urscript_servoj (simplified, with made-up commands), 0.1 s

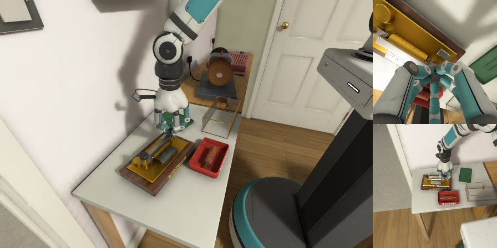R joints -18 48 93 0 39 142, 608 179 93, 0 0 -100, -56 -83 0, 19, tips 0 -17 146, 17 -6 146, 10 15 146, -11 14 146, -16 -5 147. Torso joints 720. Camera 447 606 443, 20 -78 -59, -96 -27 2
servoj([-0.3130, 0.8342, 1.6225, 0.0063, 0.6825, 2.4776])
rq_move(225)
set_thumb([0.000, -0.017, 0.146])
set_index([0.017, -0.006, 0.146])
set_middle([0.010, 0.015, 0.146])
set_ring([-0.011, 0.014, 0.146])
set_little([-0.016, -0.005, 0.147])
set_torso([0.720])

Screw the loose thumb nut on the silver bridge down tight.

servoj([-0.3138, 0.8344, 1.6197, 0.0032, 0.6863, 2.8776])
set_thumb([0.000, -0.018, 0.146])
set_index([0.016, -0.006, 0.146])
set_middle([0.010, 0.016, 0.146])
set_ring([-0.012, 0.014, 0.146])
set_little([-0.017, -0.005, 0.147])
